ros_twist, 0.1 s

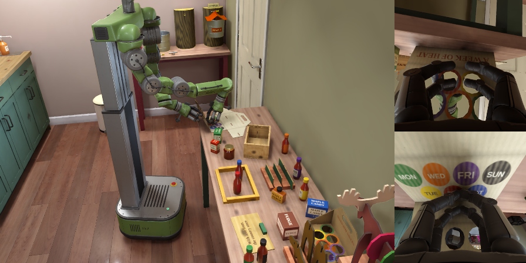R 438 35 844, -38 -14 -91, 35 -94 0, 0, tips 17 -6 146, 18 4 145, -18 5 146, -18 -5 146. L 375 47 876, 81 23 -53, -32 94 -7, 15, tips 18 15 131, 18 -16 130, -18 -15 130, -18 15 130. Base. Camera 567 -1768 1879, -10 85 -52, 99 9 -4

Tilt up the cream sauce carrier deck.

right_twist: {linear: {x: 0.000, y: 0.000, z: 0.000}, angular: {x: 0.00, y: 0.00, z: 0.00}}
right_gripper: {position: 0.000}
right_thumb: {thumb_x: 0.000, thumb_y: 0.000, thumb_z: 0.000}
right_index: {index_x: 0.000, index_y: 0.000, index_z: 0.000}
right_middle: {middle_x: 0.000, middle_y: 0.000, middle_z: 0.000}
right_ring: {ring_x: 0.000, ring_y: 0.000, ring_z: 0.000}
left_twist: {linear: {x: -0.126, y: -0.041, z: -0.084}, angular: {x: -0.14, y: 0.22, z: 0.00}}
left_gripper: {position: 0.015}
left_thumb: {thumb_x: 0.000, thumb_y: 0.000, thumb_z: 0.000}
left_index: {index_x: 0.000, index_y: 0.000, index_z: 0.000}
left_middle: {middle_x: 0.000, middle_y: 0.000, middle_z: 0.000}
left_ring: {ring_x: 0.000, ring_y: 0.000, ring_z: 0.000}
cmd_vel: {linear: {x: 0.000, y: 0.000}, angular: {z: 0.00}}
